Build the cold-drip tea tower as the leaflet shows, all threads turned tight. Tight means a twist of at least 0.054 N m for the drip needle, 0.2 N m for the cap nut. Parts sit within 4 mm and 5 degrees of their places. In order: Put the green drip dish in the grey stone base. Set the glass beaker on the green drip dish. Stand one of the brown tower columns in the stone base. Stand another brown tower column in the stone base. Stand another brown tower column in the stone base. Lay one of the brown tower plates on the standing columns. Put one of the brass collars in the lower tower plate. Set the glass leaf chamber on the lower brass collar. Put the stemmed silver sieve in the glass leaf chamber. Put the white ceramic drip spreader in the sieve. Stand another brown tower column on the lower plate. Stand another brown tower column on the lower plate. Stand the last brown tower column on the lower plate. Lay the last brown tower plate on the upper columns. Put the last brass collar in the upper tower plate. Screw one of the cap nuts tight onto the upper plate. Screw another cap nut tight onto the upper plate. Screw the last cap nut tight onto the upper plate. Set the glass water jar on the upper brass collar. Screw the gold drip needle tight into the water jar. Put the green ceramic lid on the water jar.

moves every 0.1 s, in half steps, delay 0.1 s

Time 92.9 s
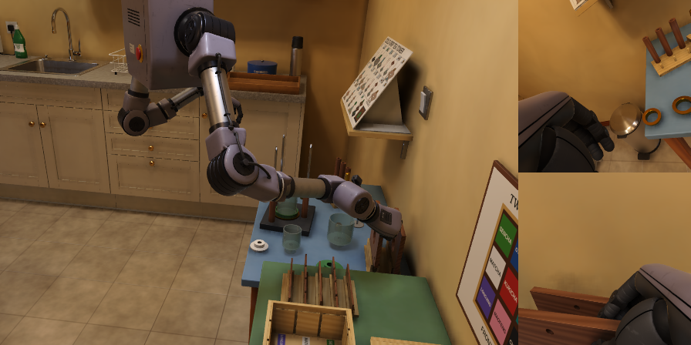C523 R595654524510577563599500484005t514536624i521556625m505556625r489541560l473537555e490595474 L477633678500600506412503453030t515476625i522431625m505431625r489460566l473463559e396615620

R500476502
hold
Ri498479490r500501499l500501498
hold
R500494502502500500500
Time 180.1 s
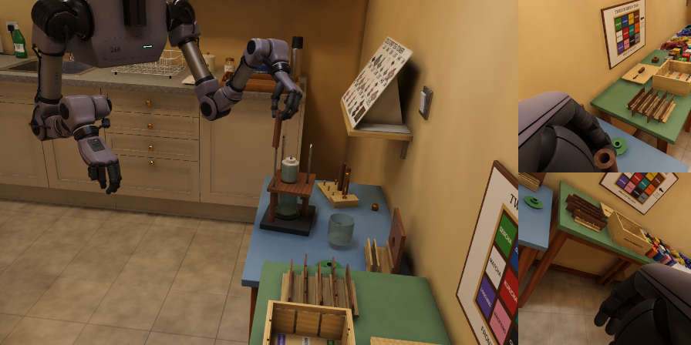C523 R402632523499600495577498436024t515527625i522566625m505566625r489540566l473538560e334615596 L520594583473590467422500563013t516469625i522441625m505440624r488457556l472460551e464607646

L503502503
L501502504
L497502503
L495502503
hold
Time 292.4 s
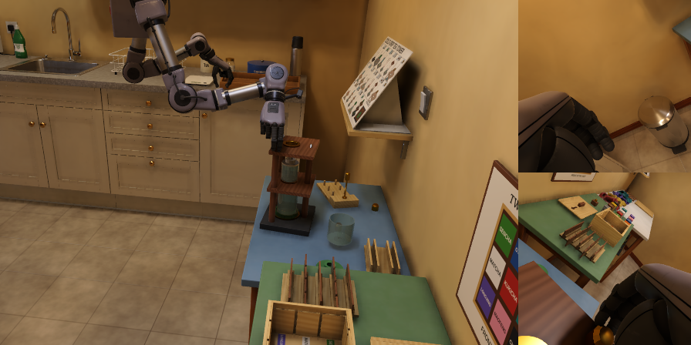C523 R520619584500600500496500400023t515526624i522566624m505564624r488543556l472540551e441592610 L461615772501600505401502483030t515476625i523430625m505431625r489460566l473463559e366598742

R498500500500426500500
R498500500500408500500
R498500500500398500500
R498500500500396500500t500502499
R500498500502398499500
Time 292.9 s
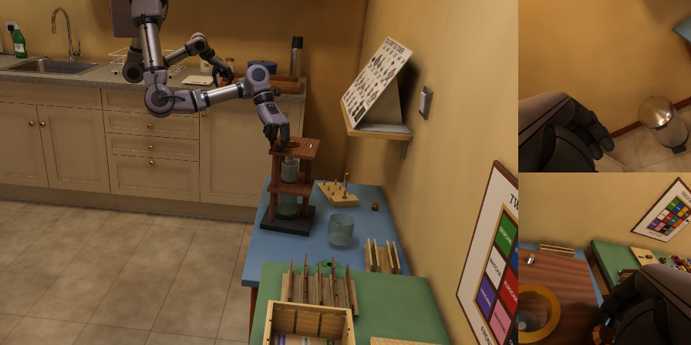C523 R519619584500600499566499425022t516527624i522565625m505564624r488543556l472540551e425591596 L461615772501600505401502483030t515476625i523430625m505431625r489460566l473463559e366598743

R500498500502396499500t500503499i500499500
R500498500502396500500
R500500502502398500500t499502500
R500498502504404499500t499502500
R500498500504414501500i500498499
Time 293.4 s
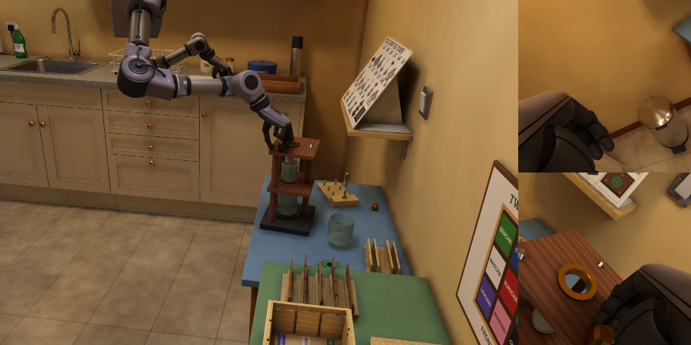C523 R519620584500600498600500510021t515528623i522565625m505564624r488543555l472540551e416566564 L461615772501600505401502483030t515476625i523430625m505431625r489460566l473463559e366598743

R500500498502420500500
R500500498502418500500
R500498498502418500500i500497500
R500498500502410500500
R500498502502400500500i500496499
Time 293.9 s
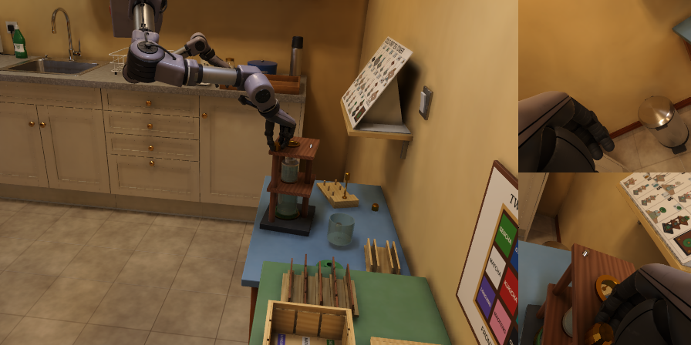C523 R519620584500600499566501575021t515529623i522566625m505564624r488543555l472540551e425553557 L461615772501600505401502483030t515476625i523430625m505431625r489460566l473463559e366598742

R499498504501396502500t500500499i500495499
R497500503501398502500t500498501i500499500m500502501r500497511l501498509
R500500502500414502500t501513497i500494499m500495498r500498509l501498508
R500498502500440502500t503529490i499487496m500487495r500499505l500499504
R500498502499486504500t505539481i498480492m500481491r500500497l500500498
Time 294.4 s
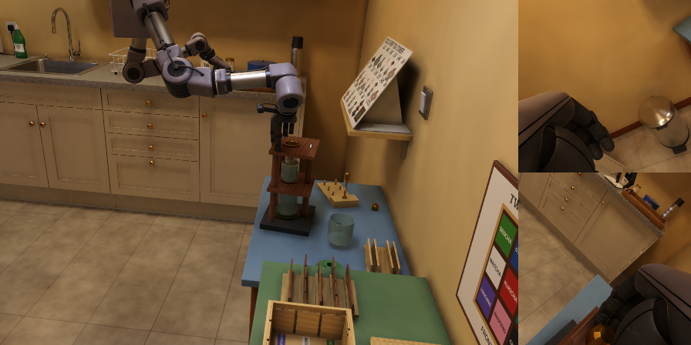C523 R519619584501600500487500599019t515530624i522564625m505563624r489540564l473538558e445567574 L461615772502600506401502483030t515476625i523430625m505431625r489460566l473463559e367598742

R500498502500534502500m500483492r500500497
R500498500500572502500t504537482r500500497l500500498
R500498500500592500500t504534484i499483494m500484493r500501497l500500498
R500498500500602500500t504531487i499484495m500486494l500500498
R500500498500602500500t504527490i499487496m500488495r500501497l500501498
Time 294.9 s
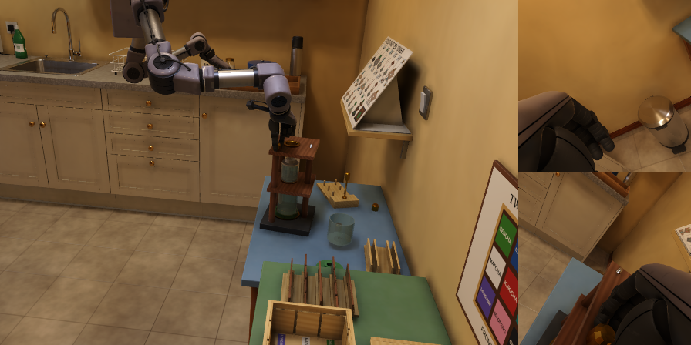C523 R519620584500600499536501593016t514531623i522563625m505563624r488541559l473538554e436563566 L461615772501600505401502483030t515476625i523430625m505431625r489460566l473463559e366598743

R500500498500594498500t504522492i499489497m500489496l500501498
R500498500500588498500t504519494i499491497m500491497r500501498l500501498
R502498500500584498500t503516495i499492497m500492497r500501499
R502498500500586498500t503514496i499493498m500493497r500501499l500501499
R502500500500588498500t503512497m500494498
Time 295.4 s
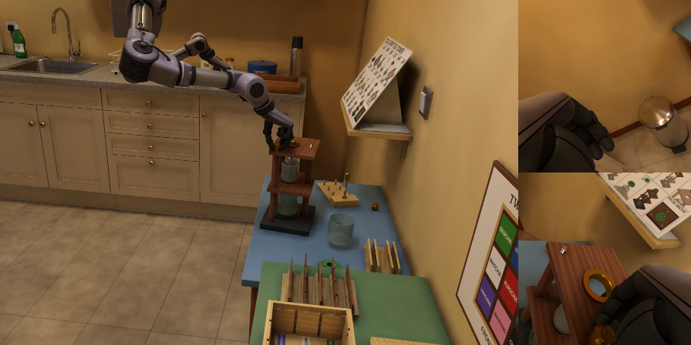C523 R519619585499600500593501537018t514531624i522564625m505563625r488542556l473539552e420553556 L461615772501600505401502483030t515476625i523430625m505431625r489460566l473463559e366598742

R502500499500594498500l500501499
R500498500500598498500t505520493i499489497m500491497
R500500502498602500500t508533485i499482494m500487494r500500501l500500501
R501500504500604500500t509538481i498479492m500487493l500500501
R502498507500602500500t510537482i498477491m500488494
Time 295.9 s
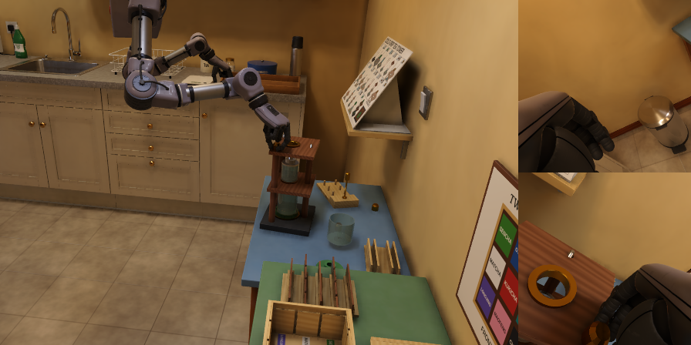C523 R519620583500600500587500451012t511533623i522565625m505556622r488543556l472540551e416578575 L461615772501600506401502483030t515476625i523430625m505431625r489460566l473463559e367598742

R506496508500602500500t511533484i498477491m500494498r500500499l500500499
R510496509500602500500t513529486i498480493m500501502
R510498509500600502500t506517493i499488496m500499500
R510496511500582502500t502503499i500497499m500499499r500500501l500500501
R510498509500560502500t499496501i500502500m500498498
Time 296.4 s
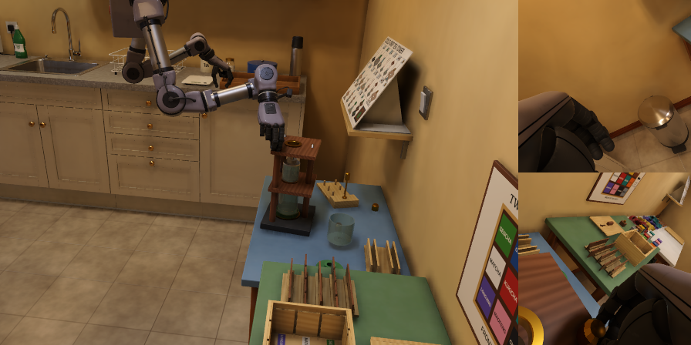C523 R518620583501600500514500401000t509541621i522562625m505552621r488543556l472540551e433593605 L461615772501600506401502483030t515476625i523430625m505431625r489460566l473463559e366598742

R509498506500532500500t501495501i500503500m500499498
Ri500502500m500500499
Rt503499500i500501500
Rt502497500i500503500m500501499
R508498502t504492501i501506500m500509502r500499503l500499502
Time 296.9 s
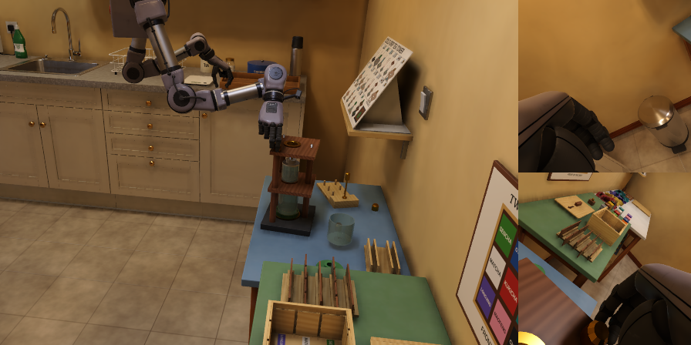C523 R518620584501600499493499400010t507535622i522567625m505553620r488543557l472540552e441592611 L461615772501600505401502483030t515476625i523430625m505431625r489460566l473463559e366598742

R508498502502498500500t507490502i500505500m500514504r500498506l500499504
Rt506492502i500502500m500517505r500498507l500499505
Ri500501500m500516504l500499504
Rt501497501i500501500m500508502r500499503l500499503
R500500500500492498500m500501500r500500502l500499502
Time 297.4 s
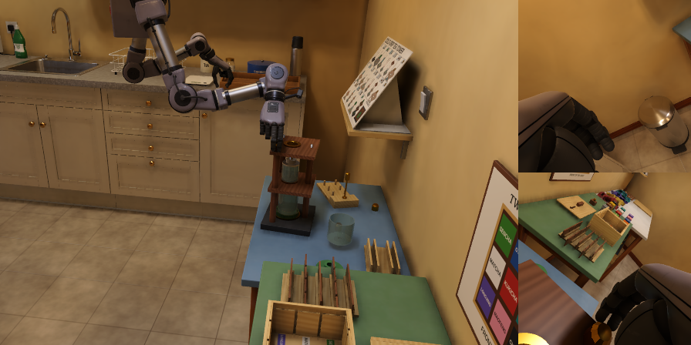C523 R519619585501600500494500400033t515524624i523572625m505573625r489540564l473538557e441592611 L461615772501600505401502483030t515476625i523430625m505431625r489460566l473463559e366598742

R500500498500480490500i500499500m500497499l500499502
R497500497500472484500m500497500r500500501
R496500499502468482500
R498500500502468482500
R498500500504468483500
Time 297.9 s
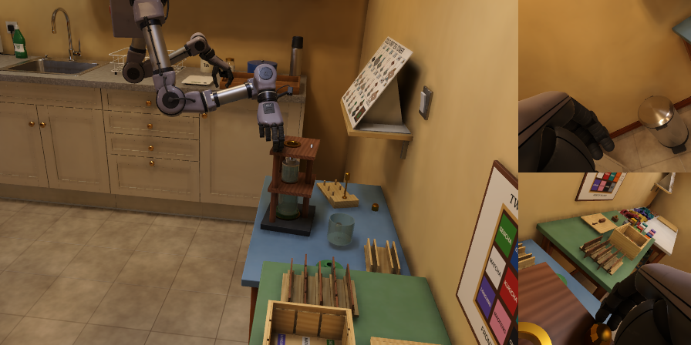C523 R519619584512599502515500401034t514522624i523571625m505571626r489540566l473537560e432593605 L461615772501600505401502483030t515476625i523430625m505431625r489460566l473463559e366598742

R498500500504468483500
R499498498506468483500
R499498496506470485500
R499500496508468484500
R499500498510468484500
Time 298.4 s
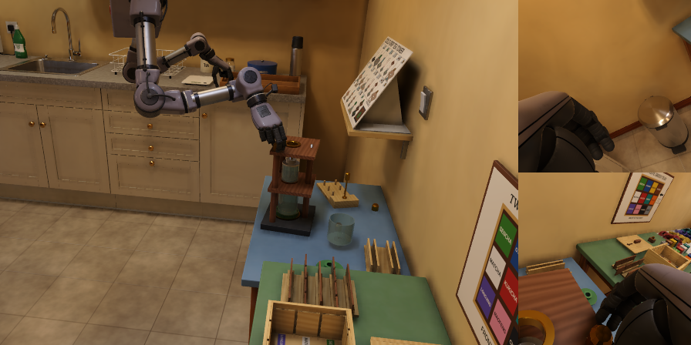C523 R520619584525596511543499410033t514523624i523571625m505571626r489540566l473537560e418590591 L461615772501600505401502483030t515476625i523430625m505431625r489460566l473463559e366598743

R499500496510468484500
R501500496510468486500t501503500i500497500m500497500
R501500496512468486500t501505499i500498500m500497499
R500500498511476490500t502517496i499493498m500491497r500500498l500501498
R500500498505488495500t503528491i499487497m500486495r500500497l500500497
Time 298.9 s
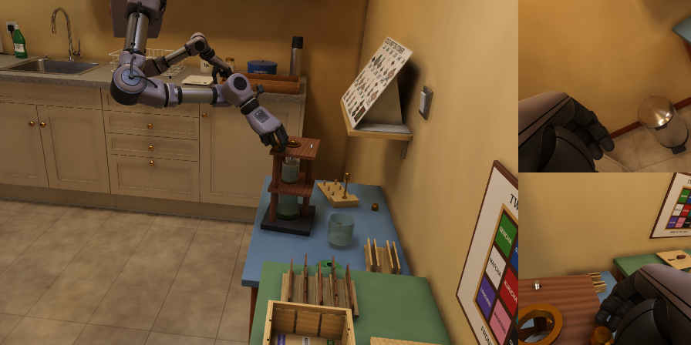C523 R520619584531591528567500426027t515526624i522569625m505569625r489540566l473537560e408573570 L461615772501600505401502483030t515476625i523430625m505431625r489460566l473463559e366598743

R500500500t502526491i499488497r500500497
Rt501517495i500494499m500492498r500500497l500500498
Rt502526490i499489497m500488496r500500497l500500498
Rt504535483i499484494m500483492r500500497l500500498
R500500498500508500500t504536482i499484494r500500497l500500498
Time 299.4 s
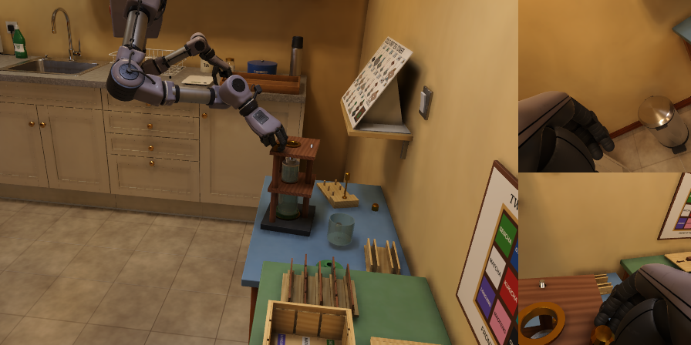C523 R520619584531590530569500428018t515531623i522564624m505564624r489540561l473538556e407569566 L461615772501600505401502483030t515476625i523430625m505431625r489460566l473463559e366598742

R500500500500524500500t505538481i499482494m500480492r500501497l500501498
R500500500500534500500l500501498
R500500500500538500500m500480491r500501498l500501498
R498500500500538500500m500479490r500501498l500501498
R498502500500538500500
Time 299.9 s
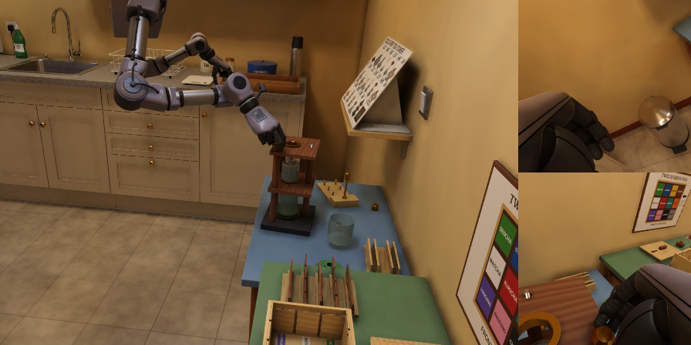C523 R520618585538590522550500413017t512532623i522563625m505565625r488541557l473539552e408579576 L461615772501600506401502483030t515476625i523430625m505431625r489460566l473463559e366598742

R498502500500538500500
R498502500500538500500t510538481r500501500l500501499
R498502500500538500500
R496502501500538502500
R498502501500540502500
